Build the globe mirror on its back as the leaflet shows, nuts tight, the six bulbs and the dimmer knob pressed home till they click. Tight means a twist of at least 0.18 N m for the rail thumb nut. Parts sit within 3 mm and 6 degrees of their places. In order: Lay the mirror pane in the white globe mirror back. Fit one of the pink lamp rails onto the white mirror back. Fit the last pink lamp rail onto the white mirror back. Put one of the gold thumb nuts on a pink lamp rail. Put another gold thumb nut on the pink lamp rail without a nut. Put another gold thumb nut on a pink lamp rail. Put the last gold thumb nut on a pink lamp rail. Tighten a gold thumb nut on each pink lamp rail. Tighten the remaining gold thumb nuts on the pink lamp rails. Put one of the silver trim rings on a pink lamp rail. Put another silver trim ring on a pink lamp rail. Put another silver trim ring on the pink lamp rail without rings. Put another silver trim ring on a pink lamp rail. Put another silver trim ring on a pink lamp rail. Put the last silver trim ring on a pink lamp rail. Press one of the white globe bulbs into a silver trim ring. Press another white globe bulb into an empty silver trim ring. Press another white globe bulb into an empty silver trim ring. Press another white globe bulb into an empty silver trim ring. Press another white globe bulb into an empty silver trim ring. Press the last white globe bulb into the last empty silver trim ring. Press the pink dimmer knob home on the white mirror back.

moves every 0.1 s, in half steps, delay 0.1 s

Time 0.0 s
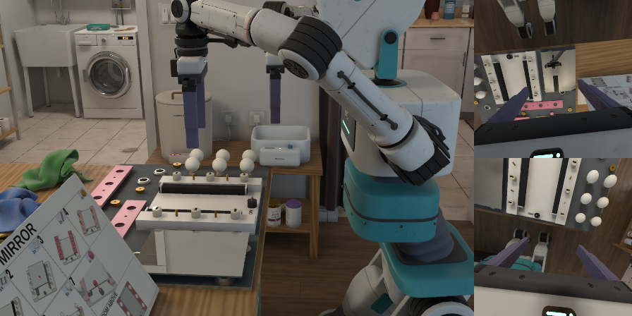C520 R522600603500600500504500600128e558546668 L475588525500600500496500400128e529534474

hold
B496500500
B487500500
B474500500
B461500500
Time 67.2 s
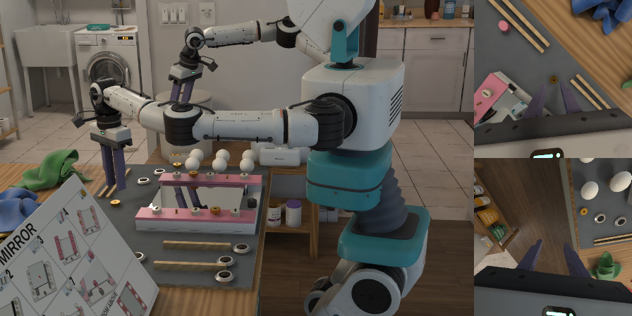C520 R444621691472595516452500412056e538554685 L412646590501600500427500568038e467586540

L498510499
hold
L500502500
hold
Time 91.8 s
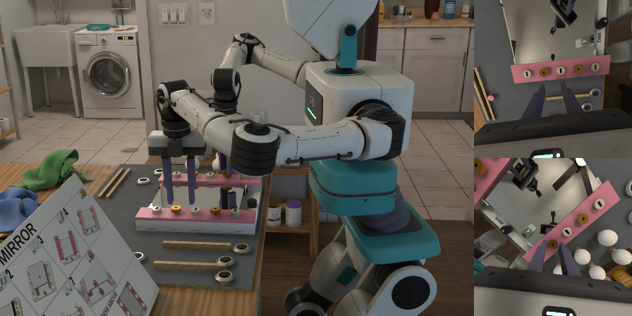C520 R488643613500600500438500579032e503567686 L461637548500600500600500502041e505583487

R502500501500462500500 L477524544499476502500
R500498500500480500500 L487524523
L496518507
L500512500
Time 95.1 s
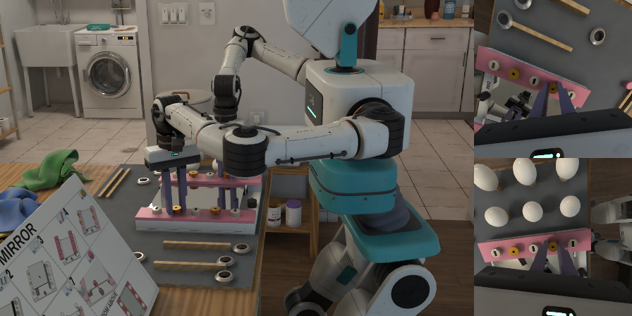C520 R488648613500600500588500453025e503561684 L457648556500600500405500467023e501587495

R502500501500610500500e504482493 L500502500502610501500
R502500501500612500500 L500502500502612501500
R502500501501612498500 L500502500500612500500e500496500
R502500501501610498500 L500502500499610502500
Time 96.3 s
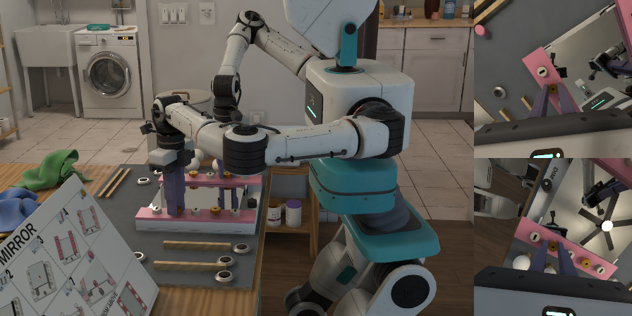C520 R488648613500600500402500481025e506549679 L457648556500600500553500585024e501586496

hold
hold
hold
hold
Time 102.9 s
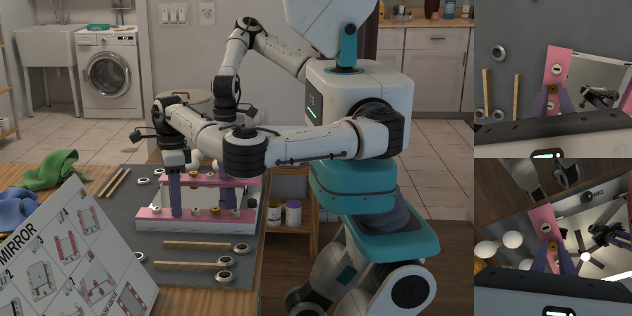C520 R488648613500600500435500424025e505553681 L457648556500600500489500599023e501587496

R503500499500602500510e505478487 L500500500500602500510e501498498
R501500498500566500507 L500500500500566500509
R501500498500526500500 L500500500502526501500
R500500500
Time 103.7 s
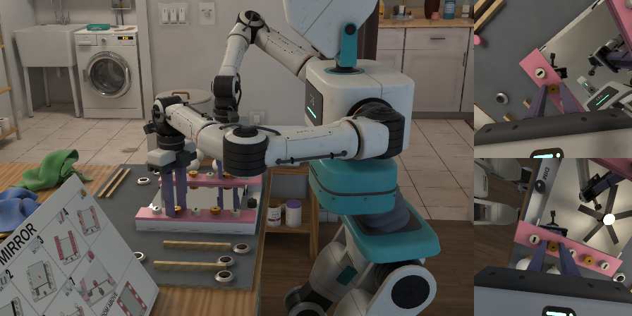C520 R488649613500600500401500486031e506549679 L457648556500600500557500582032e501587495

hold
R500500500500452500500 L500500500500454500500
R500500500500406500500 L500500500500406500500
R499500502500392500500e494520510 L500500500500390500500e500498500
R500500500500390500500 L500500500500390500500
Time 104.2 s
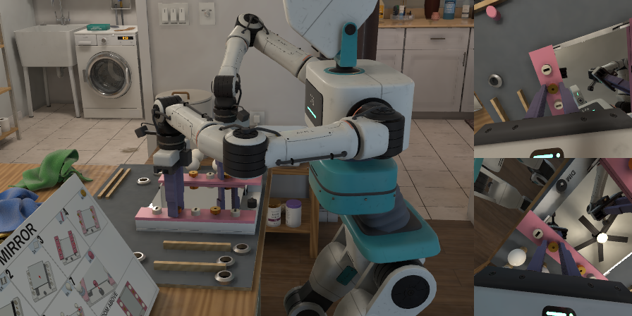C520 R488649613500600500417500444032e506552680 L457648556500600500516500599032e501587495

R500500500500388500500 L500500500500390500500
R500502500500388500500e496518507 L500502500501390498500e500498500
R500500500500390500500 L500500500501390498500
R500498500500390500500 L500498500500388500500
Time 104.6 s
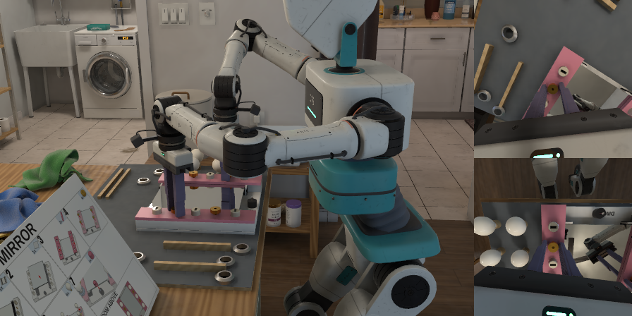C520 R488649613500600500487500401032e504556682 L457649556500600501437500578032e501587495

R500500500500390500500e496516507 L500500500500388500500
R500502500500390500500 L500502500498390499500
R500500500500388500500e498510503 L500500500501390498500e499498502
R500500500500388500500 L502500501501388498500
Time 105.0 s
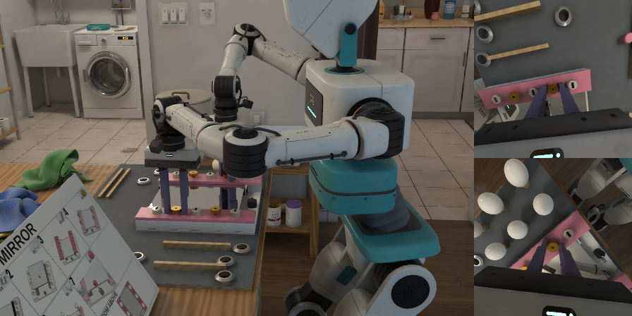C520 R488649613500600500565500424032e504559683 L457649556500600500400500505032e501587495

R500500500500390500500 L501500498500388500500
R500500500501390498500e497512505 L500500500500390500500e499498502
R500500500500390500500 L500500500500390500500
R500500500500390500500 L500500500500390500500
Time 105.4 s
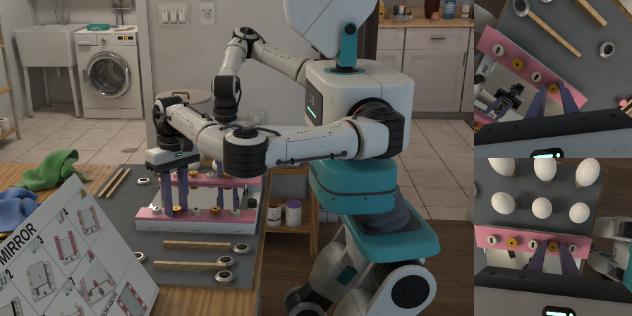C520 R488648613500600500600500498032e503562684 L457648556499600501430500428032e501587495

R500500500500388500500 L500500500501390498500
R498500499500388500500e498510503 L500500500501390498500e499496502
R500500500500390500500 L500500500501388498500
R500500500500390500500 L500500500500388500500
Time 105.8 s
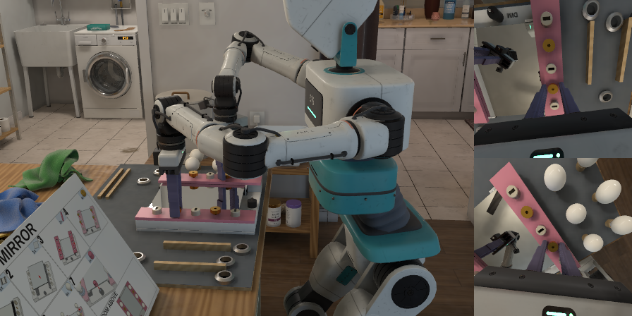C520 R488648613500600500568500573032e503565685 L457649556500600500507500400032e501588495

R500502500501390498500e497508501 L500500500500390500500
R500500500500390500500 L502500501500390500500
R500500500500388500500 L500500500501388498500e500498500
R502500501500388500500 L499500502501390498500
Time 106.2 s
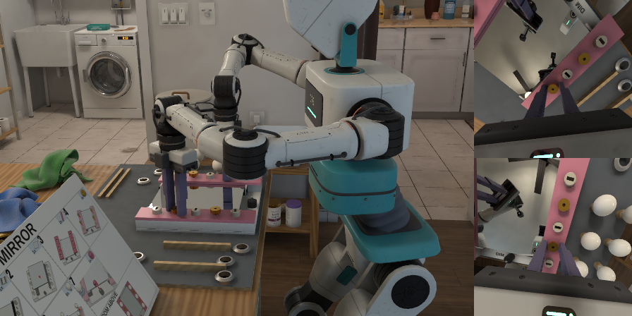C520 R488648613500600500491500600032e502568686 L457649556500600500579500439032e501588495

R500500500500390500500 L500500500500390500500
R500500500500398500488 L500502500500396500487e499498497
R500500500500434500500e501500498 L500500500500434500500
R500500500500474500500 L500498500500474500500
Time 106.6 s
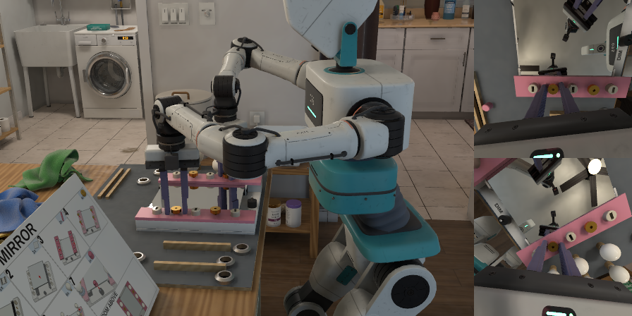C520 R488649613500600500424501565031e502571686 L457649556500600500599500512032e501588496

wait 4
R500500500500500500492 L500502500500500500495
hold
hold
R500502500500546500500 L500502500500546500500
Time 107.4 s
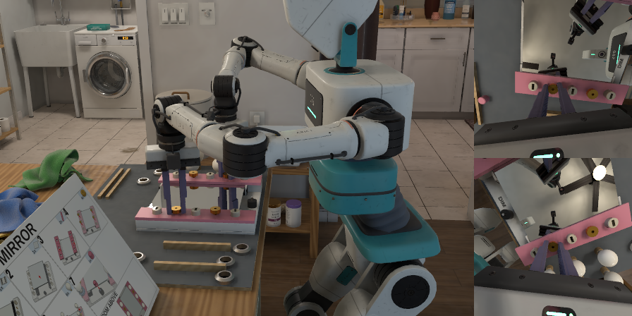C520 R488648613500600500420500560025e502570686 L457648556500600500598500517023e501587495

R500502500500594500500 L500502500500594500500
R500502500500610500500 L500502500500610500500
R500502500500610500500e502488497 L500502500500610500500
R500502500500610500500 L500502500500610500500
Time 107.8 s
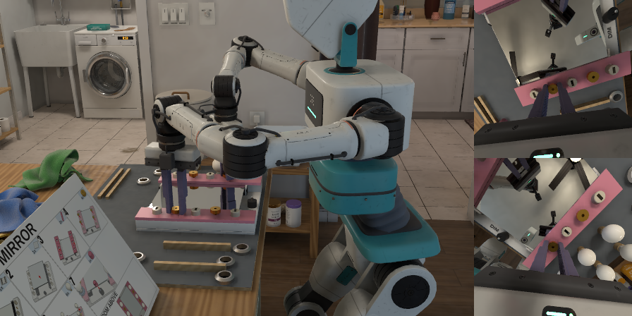C520 R488648613500600500464500593025e502569686 L457648556500600500593500463023e501588496

R500502500500610500500 L500502500500612500500e501494498
R500502500500610500500 L498502499500612500500
R500502500501612498500e500486496 L498502499500610500500
R500502500501612498500 L498502499502610501500
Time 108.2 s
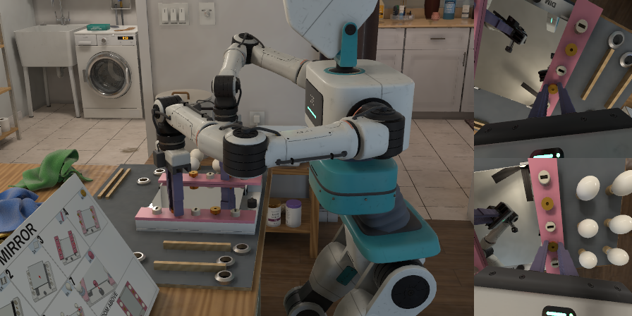C520 R488648613500600500545501589025e502567686 L457648556500600500534500406023e501587496

R500502500500610500500 L499502502502612501500
R500502500500610500500e503484495 L499502502500612500500
R502502501500612500500 L499502502500610500500e500496500
R500502500500612500500 L499502502502610501500
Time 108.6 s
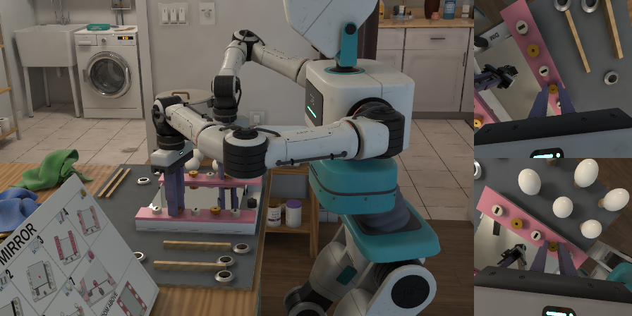C520 R488649613500600500597500525025e503564685 L457648556500600500452500412023e501588496

R502502501501610498500 L499502502502612501500
R502502501500610500500 L499502502502612501500e499498497
R502502501500612500500 L499502502501610503500
R502502501501612498500e502482492 L499502502501610503500
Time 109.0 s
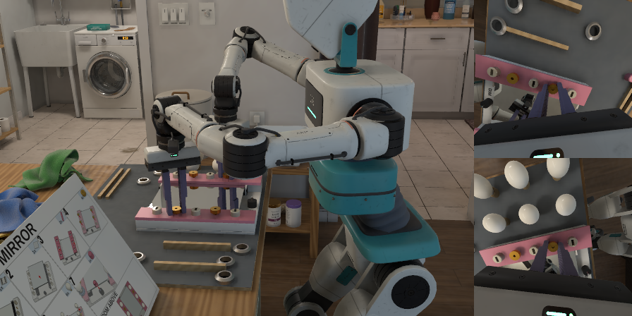C520 R488649613499600500583500445025e503561684 L457649556500600500403500477023e501587495

R502502501501610498500 L499502502500612500500
R502502501500610500500 L501502503500612500500
R502502501500610500500e504484493 L501502503500610500500e501496498
R502502501500612500500 L501502503500610500500
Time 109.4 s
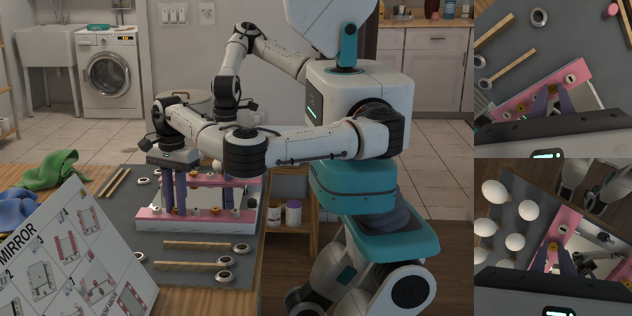C520 R488649613500600500514500401025e504558683 L457649556500600500418500558023e501588496

R502502501500612500500 L502502501500612500500
R502502501500610500500e505480491 L502502501500612500500
R502502501500610500500 L502502501502612501500
R502502501500612500500 L502502501502612501500e499500497
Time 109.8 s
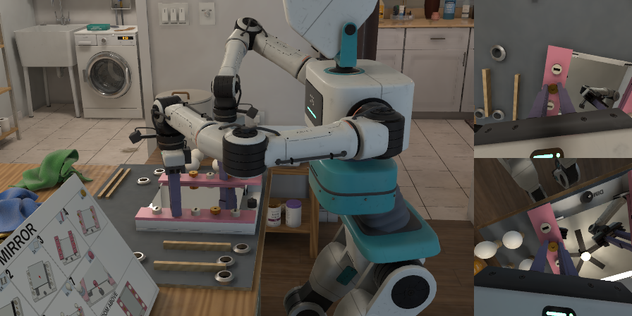C520 R488649613500600500435500424025e505554681 L457649556500600500488500599023e501587496

R500502500500604500510 L502502501500604500510
R500502500500566500507 L502502501500566500509
R500502500500526500500 L500502500500526500500
hold
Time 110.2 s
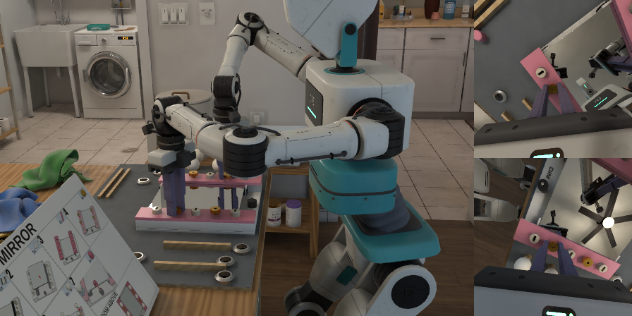C520 R488649613500600500401500484025e506550679 L457649556500600500555500583023e501587496

L500500500
hold
hold
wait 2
R500500500500454500500e500504504 L500500500500454500500
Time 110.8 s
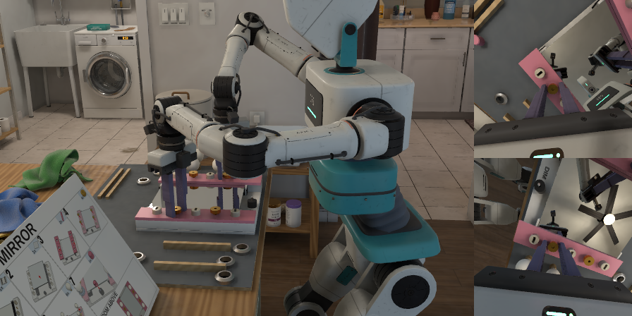C520 R488649613500600500401500486032e506550679 L457649556500600500557500582032e501587495

R500500500500406500500 L500500500500406500500e498496499
R500500500500390500500 L500500500500390500500
R500500500498390499500 L500500500500390500500
R500500500500390500500 L500500500500390500500e498500499
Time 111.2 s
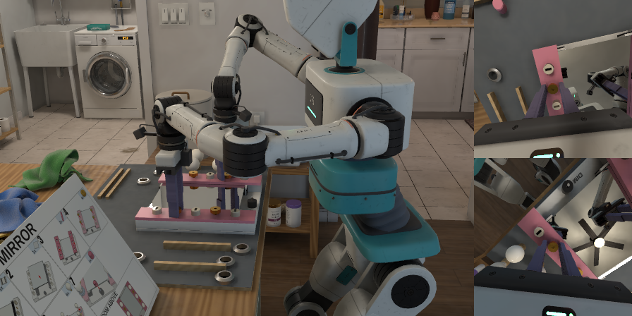C520 R488649613500600500423500436032e505553680 L457649556500600500506500600032e501587495

R500500500500388500500 L500500500500388500500
R500500500500388500500e498514508 L500500500501388498500
R500500500500390500500 L500500500501390498500
R500500500500390500500 L500500500500390500500e498496499
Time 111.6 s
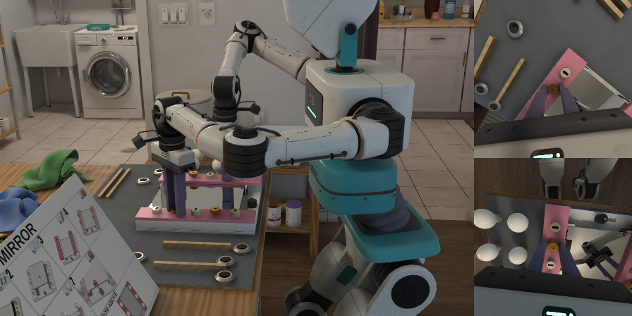C520 R488649613500600500497500400032e504557682 L457649556500600501429500570032e501588495

R500500500498390499500 L500500500500390500500
R500500500500390500500e498514508 L500500500500388500500
R500500500500390500500 L500500500500388500500
R500500500500388500500e498512503 L500500500501390498500e499498502
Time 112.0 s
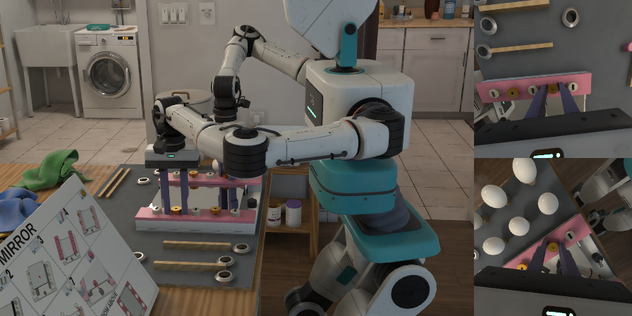C520 R488649613500600500572500431032e503561684 L457649556500600501400500494032e501587495

R498500499500388500500 L500502500501390498500
R500502500500390500500 L500500500498390499500
R500500500500390500500e498510503 L500500500500390500500
R500500500500388500500 L500500500500388500500
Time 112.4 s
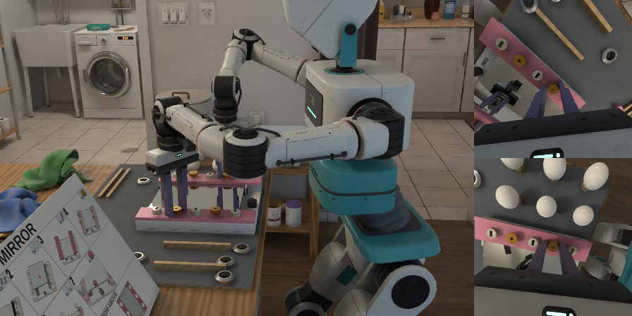C520 R488649613500600500600500508032e503564685 L457649556500600500438500422032e501588495

R500500500500388500500 L501500498501388498500e499496497
R500502500500390500500 L502500501501390498500
R500500500500390500500e499508502 L500500500500390500500
R500500500501390498500 L500500500500390500500
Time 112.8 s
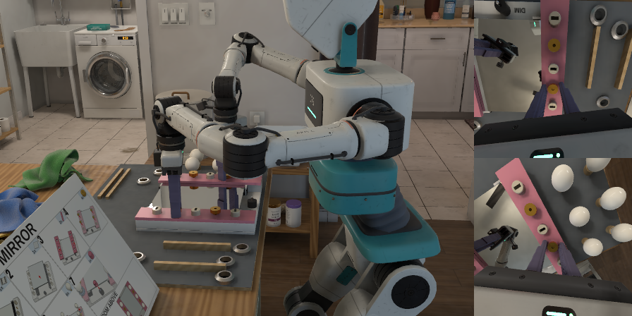C520 R488649613500600500560500580032e502567686 L457649556500600500517500402032e501587495

R500500500501390498500 L500500500500388500500
R500500500500388500500e499508502 L500500500500388500500e500498500
R500500500500388500500 L499500502500390500500
R500500500500390500500 L500500500500390500500
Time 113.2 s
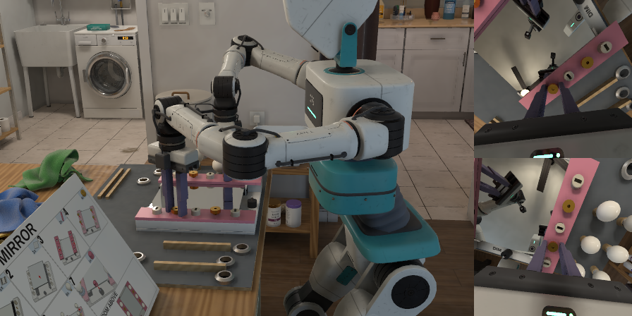C520 R488649613500600500480500598032e502569686 L457649556500600500585500448032e501588496

R500500500500398500488e499506502 L500502500501396498487
R500500500500434500500 L500500500502434501500
R500500500500474500500 L500500500500474500500
R500500500500494500500 L500500500500494500500
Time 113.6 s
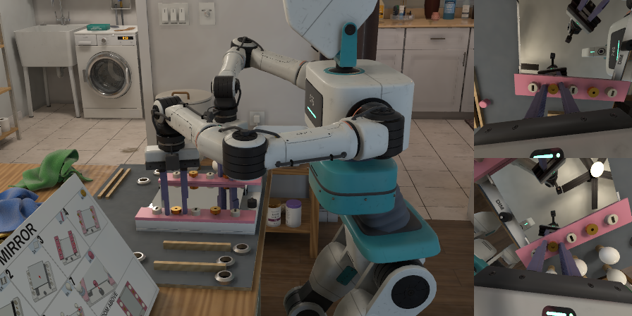C520 R488649613500600500422500562032e502570686 L457649556500600500599500515032e501588496

hold
hold
R500500500500500500492 L500500500500500500495
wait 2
R500500500500538500500 L500500500500540500500
R500500500500574500500 L500500500500580500500e501496498
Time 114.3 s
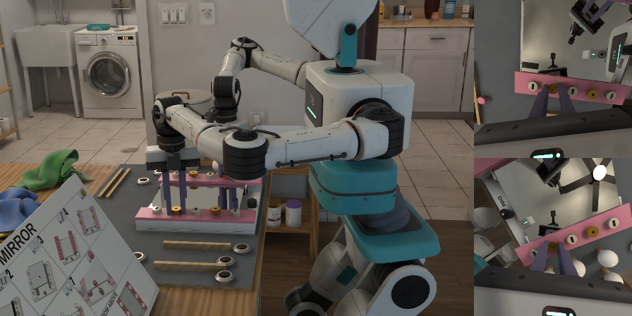C520 R488649613500600500420500560025e502570686 L457649556500600500598500518023e501589496

R500500500500586500500 L500500500500594500500
R500500500500588500500e501492498 L500500500500594500500
R500500500500588500500 L500500500500594500500
R500500500500588500500e502488497 L500500500500594500500
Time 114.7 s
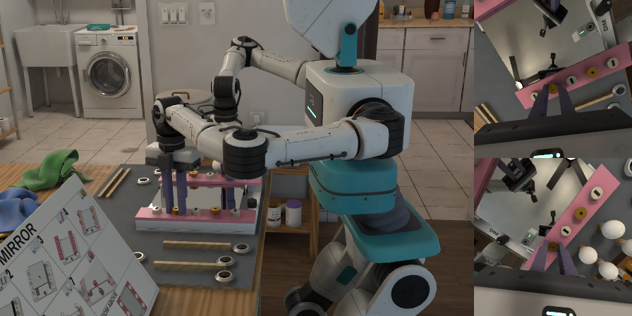C520 R488649613500600500469500595025e502569686 L457649556500600500589500454023e501588496

R500500500500588500500 L500500500500594500500e501494498
R500500500500588500500 L500500500500594500500
R500500500500588500500 L500502500500594500500
R500500500500588500500 L500502500500594500500
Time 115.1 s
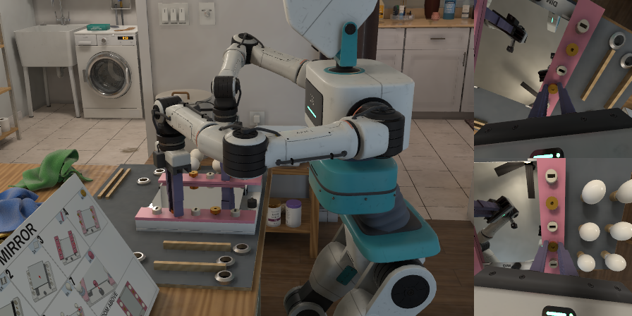C520 R488649613500600500535500594025e502567686 L457649556500600500537500407023e501588496

R500502500500588500500e502488497 L500502500500594500500
R500502500500588500500 L500502500502594501500
R500502500500588500500 L500502500502594501500e499492497
R499502502500586500500 L500502500500594500500
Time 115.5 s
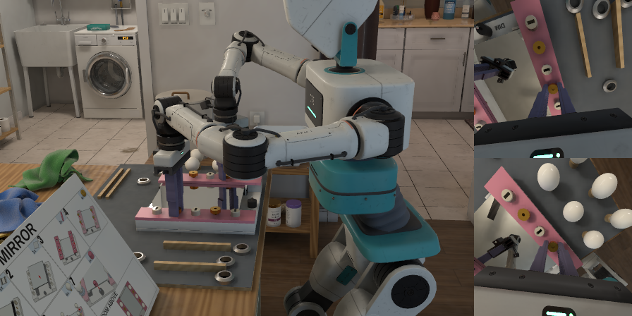C520 R488649613500600500585500552025e502565685 L457649556500600500467500406023e501588495

R499502502500586500500 L500502500500592500500
R502502501500588500500e503488495 L500502500500592500500
R502502501500588500500 L500502500500594500500
R502502501500588500500 L500502500500594500500
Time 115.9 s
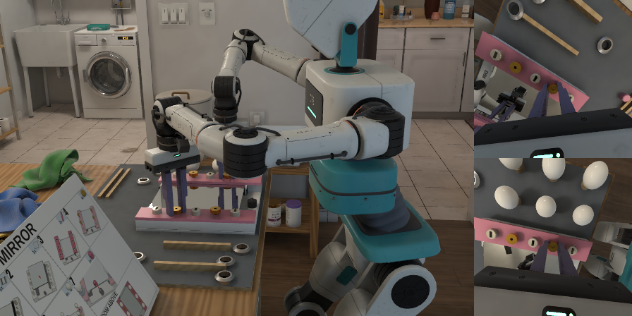C520 R488649613500600500599500488025e503563684 L457649556500600501413500450023e501587495

R502502501501588498500 L500502500500594500500e500496500
R502502501501588498500 L500502500499594502500
R502502501500588500500e503484495 L500502500499594502500
R502502501500588500500 L500502500500594500500
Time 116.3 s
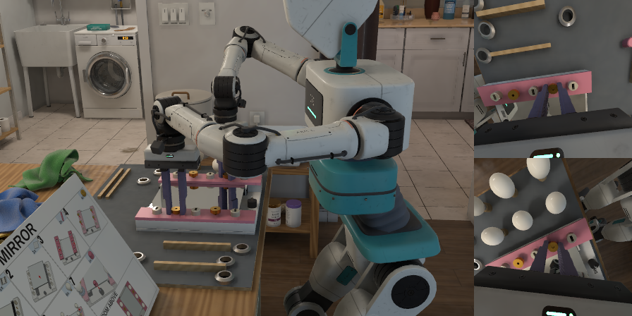C520 R488649613500600500571500429025e503561684 L457649556500600500402500519023e501587495

R502502501500588500500 L500502500500594500500
R502502501500582500500 L500502500500588500500
R502502501500550500500 L500502500500554500500
R502502501500518500500 L500502500500520500500
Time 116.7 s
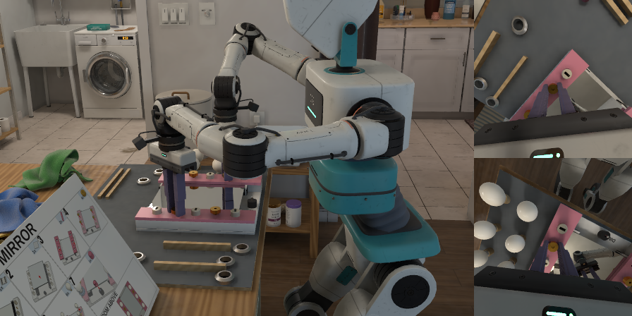C520 R488649613500600500513500401025e504558683 L457649556500600500437500578023e501588496

hold
hold
R502502501500516500500 L500502500500518500500
R502502501500534500500e503490495 L500502500500536500500e501494498
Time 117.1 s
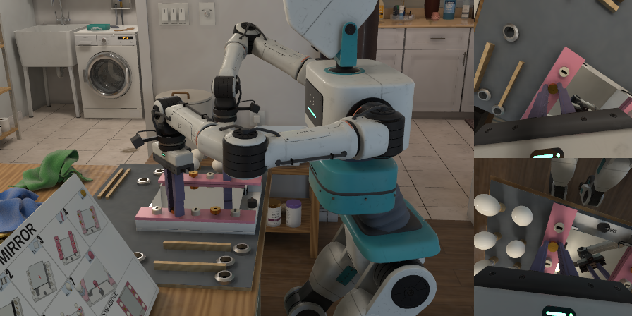C520 R488649613500600500505500400025e504558683 L457649556500600500444500583023e501588496

R502502501500542500500 L500502500500542500500
R502502501500542500500 L500502500500542500500
R502502501500542500500 L500502500500544500500
R502502501501540498500 L500502500500542500500
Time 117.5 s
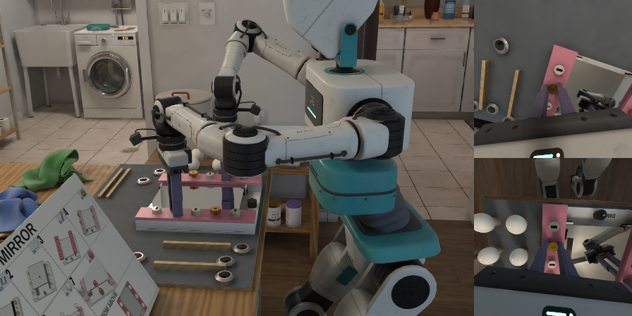C520 R488649613499600500477500403025e504556682 L457649556500600500469500595023e501587496

R502502501501526498500 L500502500500526500500
R500502500500510500500 L500502500500510500500
hold
hold
